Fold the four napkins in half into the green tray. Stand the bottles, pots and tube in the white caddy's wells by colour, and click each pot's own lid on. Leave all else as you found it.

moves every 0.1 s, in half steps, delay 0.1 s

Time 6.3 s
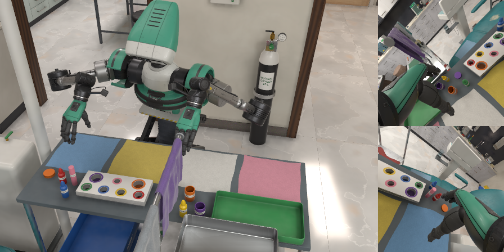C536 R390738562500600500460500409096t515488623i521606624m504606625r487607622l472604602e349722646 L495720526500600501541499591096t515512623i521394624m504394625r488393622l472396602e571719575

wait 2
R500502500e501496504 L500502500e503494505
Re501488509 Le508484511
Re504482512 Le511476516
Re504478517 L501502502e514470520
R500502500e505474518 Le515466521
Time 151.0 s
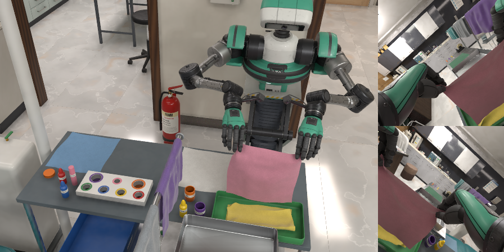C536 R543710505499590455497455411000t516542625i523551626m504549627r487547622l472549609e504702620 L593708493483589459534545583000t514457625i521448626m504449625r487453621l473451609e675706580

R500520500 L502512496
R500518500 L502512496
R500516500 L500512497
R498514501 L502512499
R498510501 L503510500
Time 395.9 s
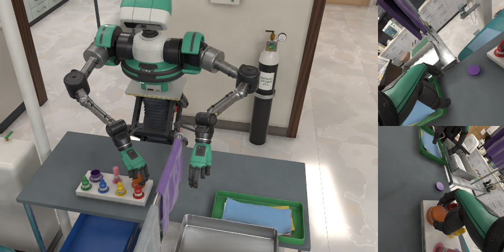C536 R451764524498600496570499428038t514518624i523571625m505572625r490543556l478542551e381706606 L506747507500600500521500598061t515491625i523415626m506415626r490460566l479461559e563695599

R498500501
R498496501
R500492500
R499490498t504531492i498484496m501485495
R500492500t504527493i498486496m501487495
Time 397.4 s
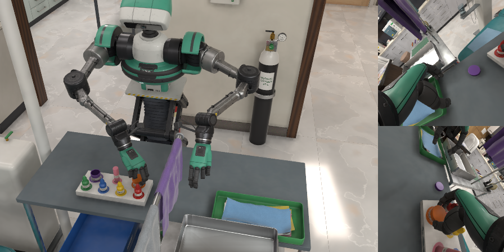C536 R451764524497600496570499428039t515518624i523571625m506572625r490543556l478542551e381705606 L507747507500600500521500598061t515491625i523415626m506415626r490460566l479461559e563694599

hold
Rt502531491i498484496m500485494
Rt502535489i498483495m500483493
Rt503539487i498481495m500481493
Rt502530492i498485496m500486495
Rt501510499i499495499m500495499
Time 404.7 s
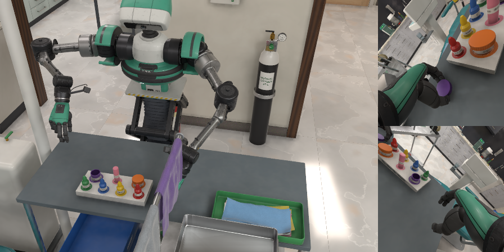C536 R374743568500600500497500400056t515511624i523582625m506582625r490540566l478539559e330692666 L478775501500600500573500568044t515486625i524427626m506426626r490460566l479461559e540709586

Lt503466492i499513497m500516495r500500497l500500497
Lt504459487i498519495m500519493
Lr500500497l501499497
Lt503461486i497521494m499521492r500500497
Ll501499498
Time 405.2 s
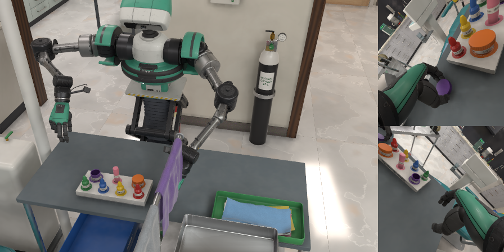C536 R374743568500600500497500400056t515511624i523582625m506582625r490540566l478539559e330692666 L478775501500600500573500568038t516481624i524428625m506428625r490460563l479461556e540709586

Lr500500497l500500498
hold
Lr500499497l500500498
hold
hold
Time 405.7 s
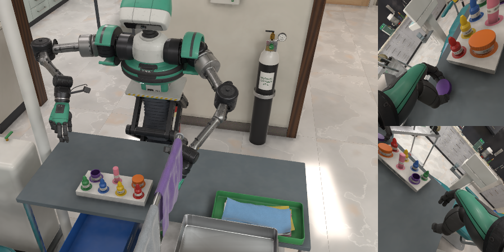C536 R374743568500600500497500400056t515511624i523582625m506582625r490540566l478539559e330692666 L478775501500600500573500568038t515481624i524428625m506428625r490460559l479460553e540709586

L501486502r500499499l500499499
L501472502e506482498
L500460500
L500458500r500499499
L497456502
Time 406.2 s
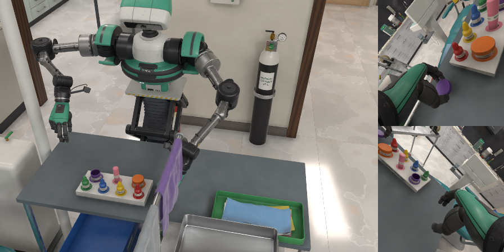C536 R374743568500600500497500400056t515511624i523582625m506582625r490540566l478539559e330692666 L478769501500600500573500568038t515481624i524428625m506428625r490458557l478459551e541706586

L493450505
L489444508502502499500
L484442511502504499500
L476446514500506500500
L471454518500506500500
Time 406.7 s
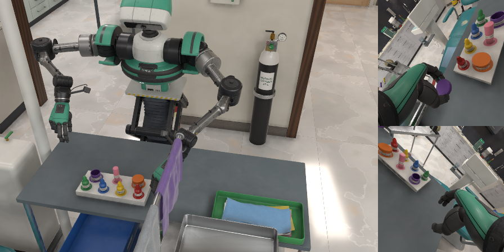C536 R374743568500600500497500400056t515511624i523582625m506582625r490540566l478539559e330692666 L476757503500600500574500567038t515481624i524428625m506428625r490458556l478459551e543701586

L461464520500506500500e493482493
L453472523500508500500e490484492
L443476527500510500500e483488490
L436478530501512502500e478492489
L428480533501512502500
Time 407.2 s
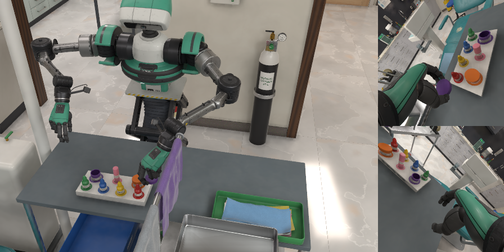C536 R374743568500600500497500400056t515511624i523582625m506582625r490540566l478539559e330692666 L463748509500600500579500561038t515481624i524428625m506428625r490458556l478459551e541697585

L423484537500512500500
L422488538500512500500
L422490535500512500500
L425496533500512500500
L427498532500512500500e459496490
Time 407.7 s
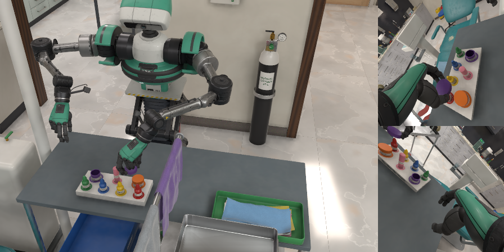C536 R374743568500600500497500400056t515511624i523582625m506582625r490540566l478539559e330692666 L445744517500600500585500553038t515481624i524428625m506428625r490458556l478459551e532697581

L427502532500510500500e453496489
L426502530498510501500e451498490
L427504529500510500500
L431504527500510500500
L437504525500508500500
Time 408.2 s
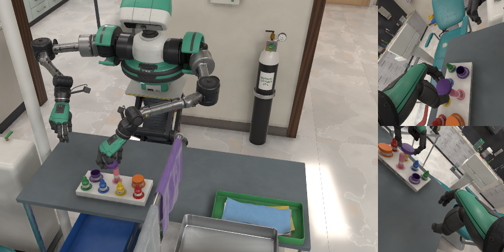C536 R374743568500600500497500400056t515511624i523582625m506582625r490540566l478539559e330692665 L426745525500600500590500544038t515481624i524428625m506428625r490458556l478459551e520696578

L443506523498506501500
L449508521500506503500
L457514518
L461526515500504500500
L469538512e471510503
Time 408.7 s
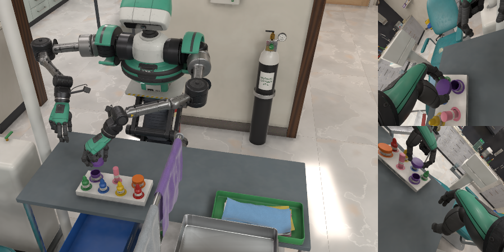C536 R374743568500600500497500400056t515511624i523582625m506582625r490540566l478539559e330692666 L410748531499600500592500539038t515481624i524428625m506428625r490458556l478459551e508698578

L480542509
L491538504
L498536501
L500530500
L500520500
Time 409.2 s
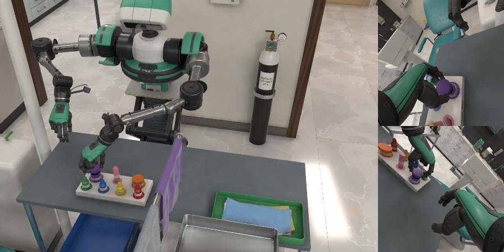C536 R374743568500600500497500400056t515511624i523582625m506582625r490540566l478539559e330692666 L406758533500600500592500538038t515481624i524428625m506428625r490458556l478459551e503702579

hold
hold
hold
L501500502500500503500
hold
L502502503500500503500
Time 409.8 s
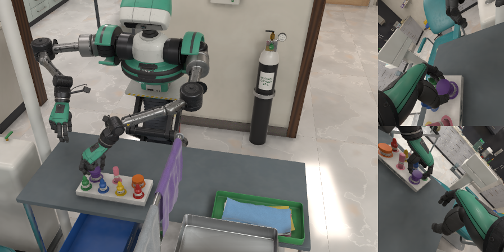C536 R374743568500600500497500400056t515511624i523582625m506582625r490540566l478539559e330692666 L406760533499600500593501538038t515481624i524428625m506428625r490458556l478459551e503703579

L501504502
L501506502
L498504501
L500504500
L500506500
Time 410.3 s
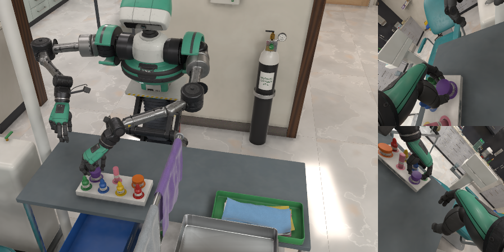C536 R374743568500600500497500400056t515511624i523582625m506582625r490540566l478539559e330692666 L406761533498600500593502538038t515481624i524428625m506428625r490458556l478459551e504704579

L500506500
L500504500
hold
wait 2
L500502500
L500504500
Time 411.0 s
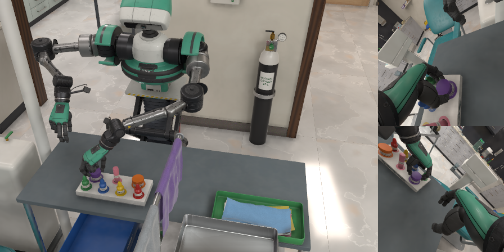C536 R374743568500600500497500400056t515511624i523582625m506582625r490540566l478539559e330692666 L406762533498600500592502538038t515481624i524428625m506428625r490458556l478459551e504705580

L500506500
L501506502
L501506502
L500504500
L500506500
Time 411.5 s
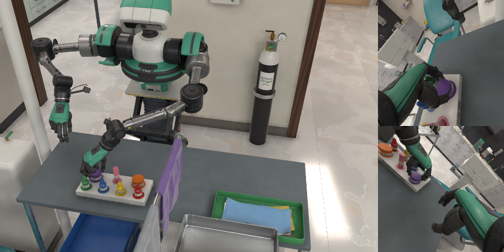C536 R374743568500600500497500400056t515511624i523582625m506582625r490540566l478539559e330692666 L406763533498600500592502538038t515481624i524428625m506428625r490458556l478459551e504706580

L500508500
L501510502
L501512502
L502516499
L502518499
R499500498 L501518502
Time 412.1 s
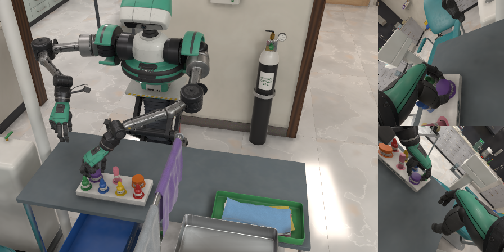C536 R374743568500600500497500400056t515511624i523582625m506582625r490540566l478539559e330692666 L406764533498600499592503538038t515482624i524429625m505429625r490458556l478459551e504706580

L500520500
hold
L503518500
L503518500
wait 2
L503514500
L503510500
L502508499
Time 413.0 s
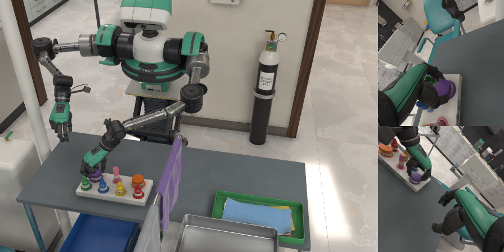C536 R374743568500600500497500400056t515511624i523582625m506582625r490540566l478539559e330692666 L406764533498600499592503538038t515482624i524429625m505429625r490458556l478459551e504706580

L502504499
L503500500
L501496502
L500492500
L500490500
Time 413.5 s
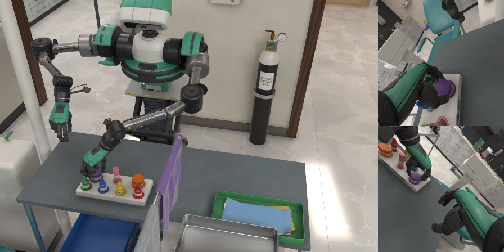C536 R374743568500600500497500400056t515511624i523582625m506582625r490540566l478539559e330692666 L406764533498600500592502538038t515482624i524429625m505429625r490458556l478459551e504706580

hold
hold
hold
L500502500
L500504500
L500504500
